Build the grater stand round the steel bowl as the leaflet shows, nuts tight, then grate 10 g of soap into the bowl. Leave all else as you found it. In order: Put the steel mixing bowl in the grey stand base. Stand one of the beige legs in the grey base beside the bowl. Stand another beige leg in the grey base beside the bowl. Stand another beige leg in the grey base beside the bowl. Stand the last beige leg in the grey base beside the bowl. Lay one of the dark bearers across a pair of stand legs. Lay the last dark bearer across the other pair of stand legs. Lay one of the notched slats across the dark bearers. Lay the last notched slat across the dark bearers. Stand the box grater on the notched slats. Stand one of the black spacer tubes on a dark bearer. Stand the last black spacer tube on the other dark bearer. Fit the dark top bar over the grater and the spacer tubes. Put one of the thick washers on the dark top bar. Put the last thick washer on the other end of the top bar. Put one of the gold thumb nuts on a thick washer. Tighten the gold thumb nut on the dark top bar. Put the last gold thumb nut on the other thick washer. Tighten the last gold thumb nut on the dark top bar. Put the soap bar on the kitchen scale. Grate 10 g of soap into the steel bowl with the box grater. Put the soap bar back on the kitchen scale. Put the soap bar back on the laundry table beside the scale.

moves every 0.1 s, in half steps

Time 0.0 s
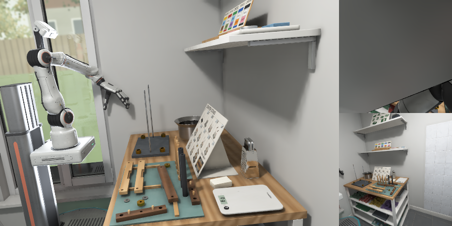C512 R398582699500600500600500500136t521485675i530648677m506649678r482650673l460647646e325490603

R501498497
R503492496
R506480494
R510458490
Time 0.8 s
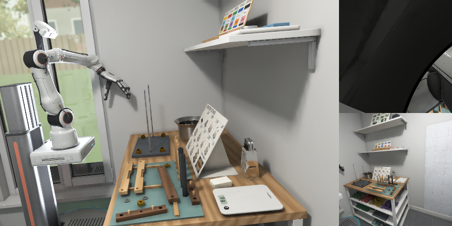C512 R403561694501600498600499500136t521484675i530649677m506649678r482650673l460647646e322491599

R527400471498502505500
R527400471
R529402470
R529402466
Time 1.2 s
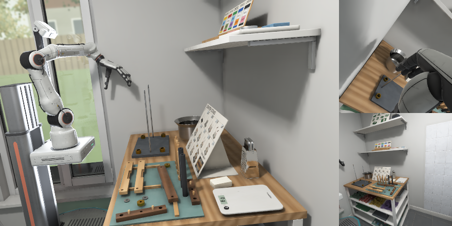C512 R409540688505600496600495501136t521484675i530649677m506649678r482650673l460647646e319492596

R525404463
R519410464501504511500
R515408462
R512410459503500501500
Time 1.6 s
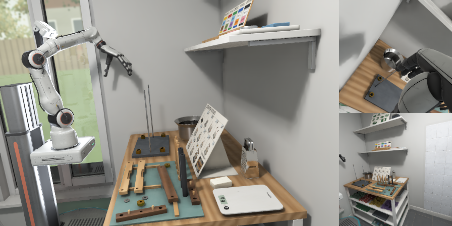C512 R412520680499600498600501499136t521484675i530649677m506649678r482650673l460647646e318491601

R510416460503498498500
R507434467
R503458477
R503478489499500498500
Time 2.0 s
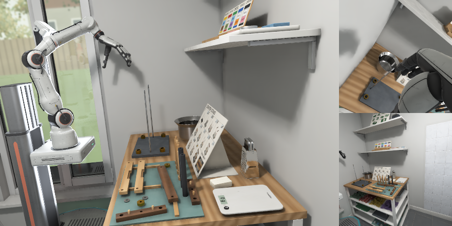C512 R413508674500600500600500500136t521484675i530649677m506649678r482650673l460647646e317491603

hold
hold
R499500498
hold
Ri501500500m501500500r500485502l500497502
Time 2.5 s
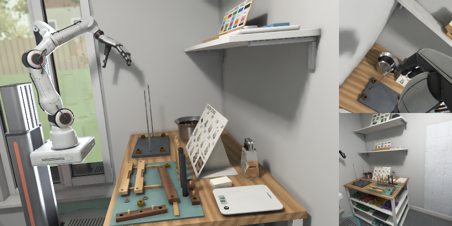C512 R413507674500600499600500500136t521484675i530649677m506649678r482650673l460647646e317491603

R501500497i503500500m502500500r500441491l502469509
Ri503500500m503500500r502417458l509424494
Rr504434425l510416453
Rr502472437l505452435
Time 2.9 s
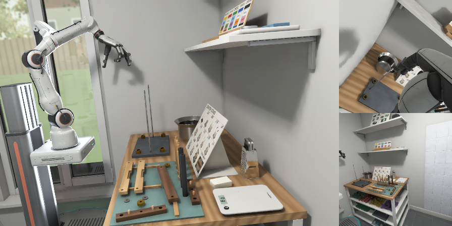C512 R413507674500600499600500500136t521484675i533648677m509649678r484561626l468566634e317491603

Ri501500500r501496469l502489452
Rl500500485
Rr501500498l501500497
R499494498l501500497
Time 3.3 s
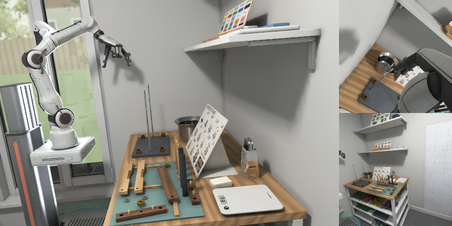C512 R414507674500600499600500500136t521484675i534648677m509649678r486557595l469554589e317491603

R499484498l501501496e500486500
R501470497e499468498
R501456497e500456500
R499446498e502454503
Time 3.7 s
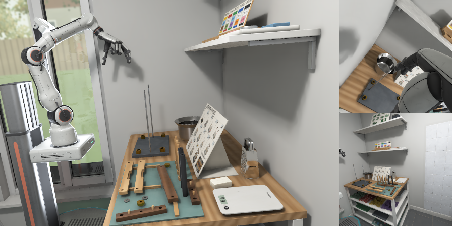C512 R414501674500600499600500500136t521484675i534648677m509649678r486557594l470555585e317485603

R499446498e504456503
R501454497e501458502
R501460497e500460500
R499462498e499460498
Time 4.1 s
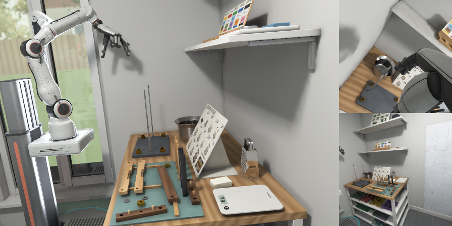C512 R414490674500600499600500500136t521484675i534648677m509649678r486557594l470555585e317476603

R499460498e499460498
R501458497e500458500
R501458497e500460500
R500460500e500460500
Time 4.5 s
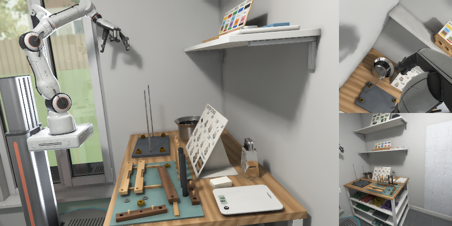C512 R414482674500600499600500500136t521484675i534648677m509649678r486557594l470555585e317467603

R499468498e496460497
R501482497e494470494
hold
hold
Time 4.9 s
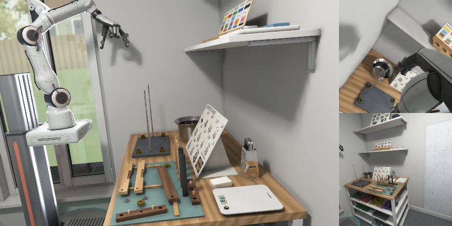C512 R414477674500600499600500500136t521484675i534648677m509649678r486557594l470555585e317461603

hold
hold
hold
B502497501
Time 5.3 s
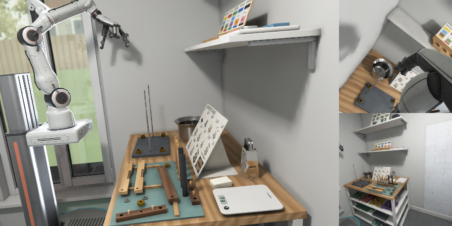C512 R414477674500600499600500500136t521484675i534648677m509649678r486557594l470555585e317461603

B508487503
B517474506
B525462509
B529456510
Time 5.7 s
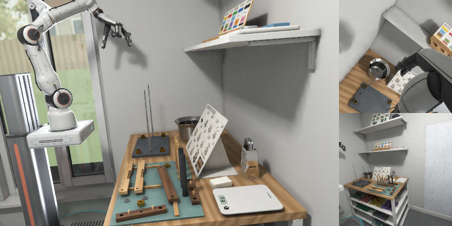C512 R420477663501600499600499502136t521484675i534648677m509649678r486557594l470555585e323461593

B529454510
B526459509
B520468508
B513481505
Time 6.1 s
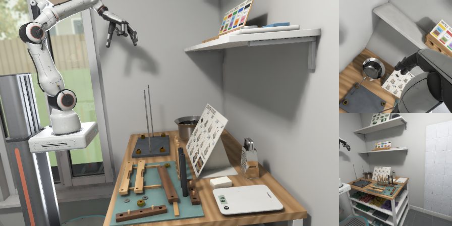C512 R430477649500600500600500505136t521484675i534648677m509649678r486557594l470555585e336461575

B505493502
hold
hold
hold
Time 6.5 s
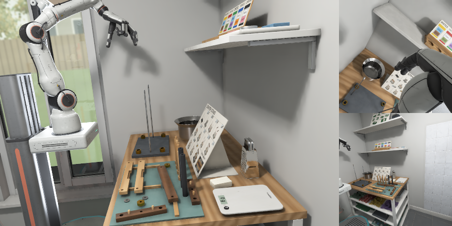C512 R430477650500600499600500505136t521484675i534648677m509649678r486557594l470555585e337461574

hold
hold
hold
R501504497502504503500t500501500i500497501m500499500
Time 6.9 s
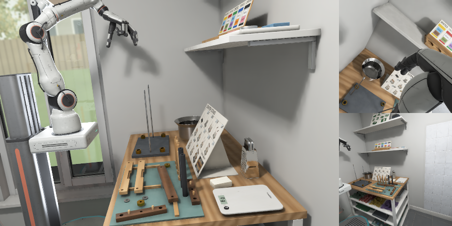C512 R430477649500600499600500505136t521484675i534648677m509649678r486557594l470555585e337461573

R504510495504508507500t500505501i500494501m500495500
R509520495510514513500t500505501
R510526494512520518500t500507501i500495500m500495500
R510530494513524520500i500497500m500495500
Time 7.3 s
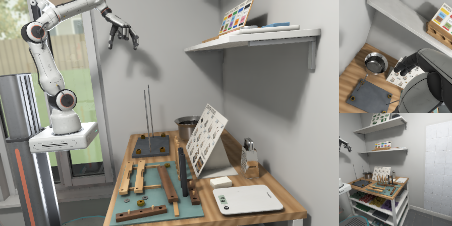C512 R432482649490599508599511493128t522492677i534640678m509643678r486557594l470555585e338460576

R510532494514526522500t500506500i500495500m500495500
R510534494513526523500m500495500
R510534494513526523500t500504500i500499500m500498500r500500499
R510534494513526523500t500516502i500493501m500492500r500501497l500501497
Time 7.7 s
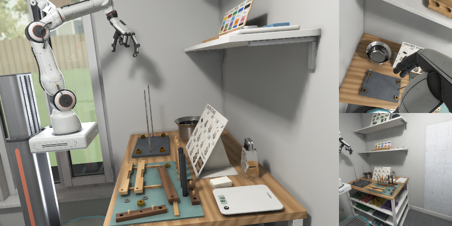C512 R433490649476595522593529476118t522498677i534636678m509638678r486557594l470555585e339460581

R509534492513526523500t500505500i500496500m500495500r499500500l500501500
R509532492513528523500t500501499m500495500l500500501
R509530492513526523500t500499499i500498499m500495500
R510532494513526523500i500497500m500495500
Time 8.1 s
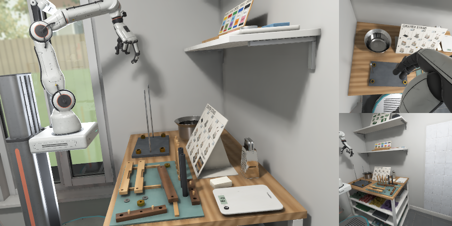C512 R435496649466586537579548462105t522504677i534630678m509630678r485557594l469555585e341459584

R510534494513526523500t500505500i500496500m500495500
R509532492513526523500i500495500m500496500
R508530493513526523500t500504500m500495500
R508532493511526524500t500504500i500495500m500495500
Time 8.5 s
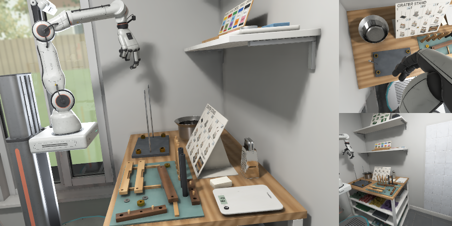C512 R436503649461575553561565454094t522509677i534625678m509624678r485557594l469555585e344459587

R508532493511524524500t500504500i500498500m500498500l501500499
R510530494511526524500t500516500i500492500m500493499r500501497l501500497
R508530493511526524500t500503500i500496500m500495500r500501500l501500500
R508532493513526523500t500502500i500495500m500495500l500500501
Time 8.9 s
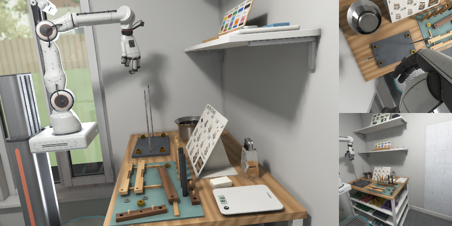C512 R438510649460562568538578451079t522518677i534619678m509617678r486557593l470556584e348458589

R508530493513524523500t500503500r500500501l500500501
R508528493511524524500t501517498i500492499m500493499r500500497l500500497
R508530493512526525500t500502500i500496500m500496500r501500500l501500500
R506530494512526525500t499499500i500495500m500496500r500500501
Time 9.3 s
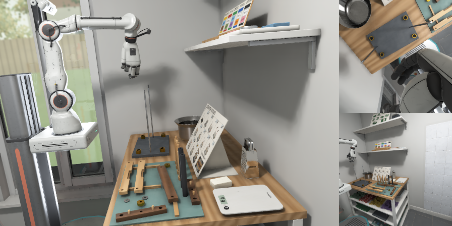C512 R440515648464549579516587453063t522528676i533612678m508612677r486557592l470556583e352458590

R506528494511524524500t499503500r500500501l500500501
R509528495511524524500t501518498i499492500m500493499r500501497l500501497
R506528494512524525500t500502500i500496500m500496500r500500501l500500501
R506528494512524525500t500498501i500496500m500496501
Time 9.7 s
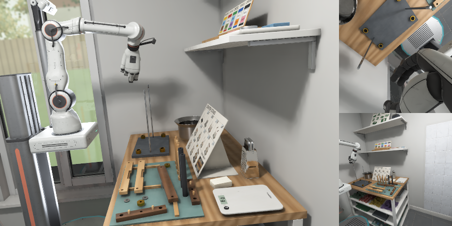C512 R442521648473534590488592462053t522532676i533606678m508606677r486557593l470556584e356458591

R506528494512524525500t499498501i501496500m501497501
R506528494512524525500m501496500
R506528494511526524500t500504500i500496500m500495500
R507526496511526524500t500503500i500496500m500495500
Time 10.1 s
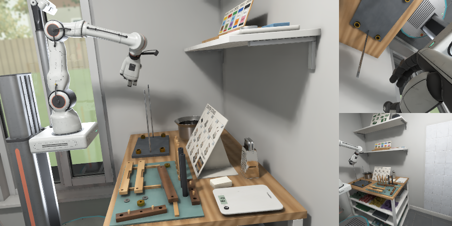C512 R445527648486521597465590475046t521533677i534601678m509601678r486557594l470555585e359458591

R507524496512524525500t500507499m500497500r500500498l501500499
R507526496512524525500t500501500i500499500r500500499
R507526496512524525500t500507499i499497500m500496499r500500499l500500499
R504524495512524525500t500498500i500499500m500499500r500500501l500500501
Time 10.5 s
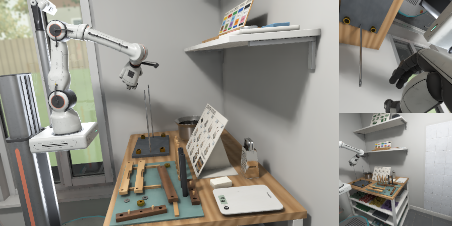C512 R447532648501510599445583492037t521539676i533597678m509597677r486557593l470555584e363459590

R505524497512524525500l500500501
R507524496512522525500
R507522496512522525500
R503514498506514515500
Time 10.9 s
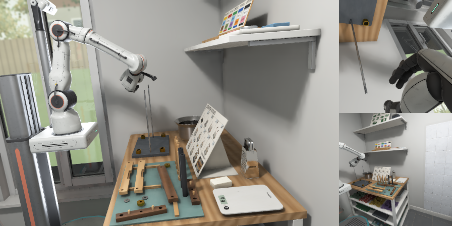C512 R450537647517503599430571510041t521535676i534598678m509598678r486557594l470555585e367459589

hold
hold
hold
hold
hold
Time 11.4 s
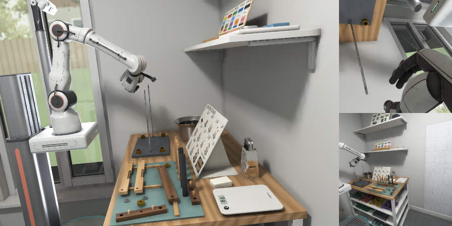C512 R450537647517503598430571510041t521535676i534598678m509598678r486557594l470555585e367459589

R496498497
hold
hold
hold
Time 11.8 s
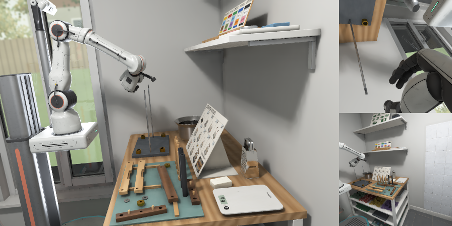C512 R449537647517503598430571510041t521535676i534598678m509598678r486557594l470555585e367459589

R503508498505510513500
R506518499511520524500
R508524498513524527500
R508524498512524525500
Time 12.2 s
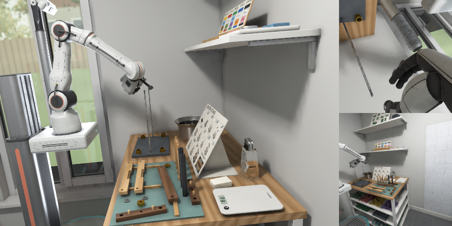C512 R451540647529500596423560523041t521535676i534598678m509598678r486557594l470555585e369460588

R509522500513524527500
R509522500513522527500
R511522499512522525500
R512522500512522525500
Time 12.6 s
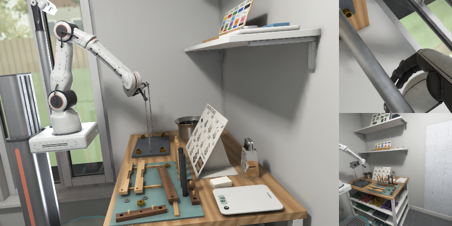C512 R455546647547499588419538544041t521535676i534598678m509598678r486557594l470555585e373461587

R511520503513522527500
R511522503511522528500
R513522502511522528500
R515520503513522527500
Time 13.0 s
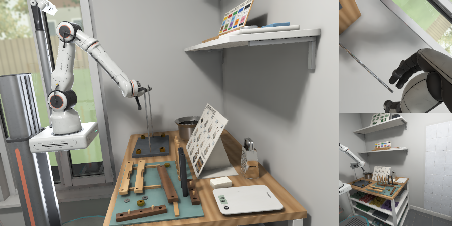C512 R459551647561502579422515560041t521535676i534598678m509598678r486557594l470555585e377462587

R515520503513520527500
R516520505514520529500
R516522505514520529500
R519522505513520527500
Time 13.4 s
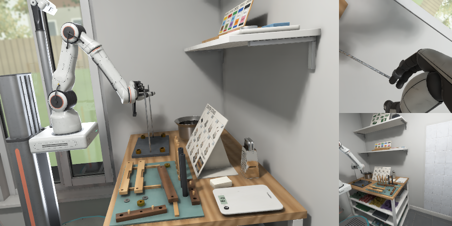C512 R464556648571509569431492572041t521535676i534598678m509598678r486557594l470555585e382463587

R519522505513520527500
R521522504513520527500
R521520504514520529500
R521522504514520529500
